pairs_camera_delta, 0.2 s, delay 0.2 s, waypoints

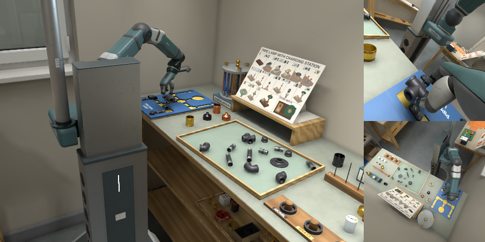R -79 -131 1871, 5 95 31, -68 26 -68, 13, tips 15 27 124, 15 65 125, 7 45 63. Base. Camera 743, 3 -91 -41

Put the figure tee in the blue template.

position x=+1 y=-1 z=-2 rotation rx=+0.2 ry=+0.3 rz=+0.2 grip=-13 thumb thumb_x=+3 thumb_y=+24 thumb_z=-8 index index_x=+4 index_y=-24 index_z=-9 middle middle_x=+0 middle_y=+0 middle_z=+0 | base forward=+19 left=+0 turn_left=+0.2
